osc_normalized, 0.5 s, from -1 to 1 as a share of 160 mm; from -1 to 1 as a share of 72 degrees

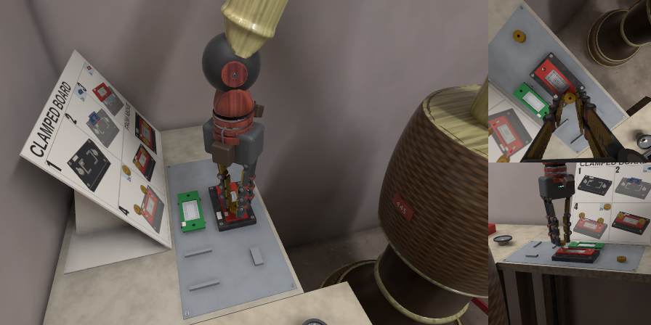R 557 -51 64, 0 -1 -100, -79 62 0, 24. Camera 627 354 492, -17 -76 -63, -98 21 0

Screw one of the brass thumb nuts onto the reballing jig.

[0.007, -0.005, -0.030, 0.000, 0.000, 0.000, 0.69]
